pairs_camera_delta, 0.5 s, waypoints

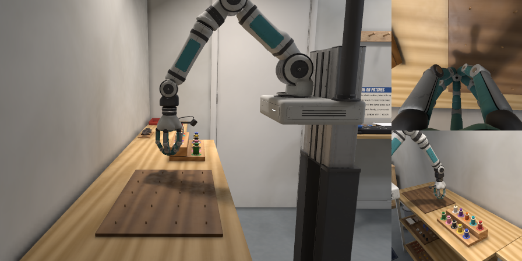R -106 84 1215, -1 98 17, -77 11 -63, 15, tips 0 -15 147, 15 -5 146, 9 12 147, -10 13 147, -15 -5 147. Base. Camera 396, 1 -98 -18

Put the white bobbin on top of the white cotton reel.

position x=+17 y=-80 z=+172 rotation rx=+0.3 ry=+0.1 rz=-0.1 grip=-14 thumb thumb_x=+0 thumb_y=+7 thumb_z=-4 index index_x=-7 index_y=+3 index_z=-4 middle middle_x=-7 middle_y=-9 middle_z=-6 ring ring_x=+7 ring_y=-9 ring_z=-6 little little_x=+10 little_y=+4 little_z=-6 | base forward=+0 left=+0 turn_left=+0.0
